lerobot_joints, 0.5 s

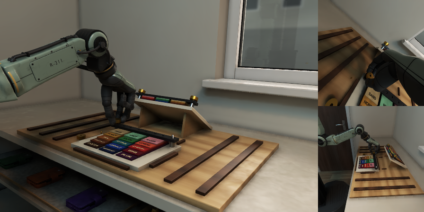R joints 22 2 109 6 -75 -8, 564 -149 72, 0 1 -100, 98 -22 0, 17, tips 20 38 148, 30 74 150, 7 74 149, -13 52 68. Torso joints 700. Camera -167 -533 277, 93 31 -20, 32 -95 3
{"j1.pos": 21.7, "j2.pos": 2.4, "j3.pos": 109.3, "j4.pos": 5.9, "j5.pos": -75.0, "j6.pos": -8.5, "grip.pos": 15, "thumb_x.pos": 19.5, "thumb_y.pos": 38.0, "thumb_z.pos": 148.0, "index_x.pos": 30.4, "index_y.pos": 74.1, "index_z.pos": 149.5, "middle_x.pos": 7.4, "middle_y.pos": 73.8, "middle_z.pos": 149.0, "ring_x.pos": -13.4, "ring_y.pos": 52.2, "ring_z.pos": 67.5, "t1.pos": 700.3}

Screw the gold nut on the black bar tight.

{"j1.pos": 9.9, "j2.pos": 3.5, "j3.pos": 107.9, "j4.pos": -23.1, "j5.pos": -81.3, "j6.pos": 36.9, "grip.pos": 2, "thumb_x.pos": 20.9, "thumb_y.pos": 44.1, "thumb_z.pos": 147.0, "index_x.pos": 30.3, "index_y.pos": 71.9, "index_z.pos": 148.7, "middle_x.pos": 7.5, "middle_y.pos": 71.9, "middle_z.pos": 148.5, "ring_x.pos": -13.4, "ring_y.pos": 51.6, "ring_z.pos": 67.5, "t1.pos": 700.3}
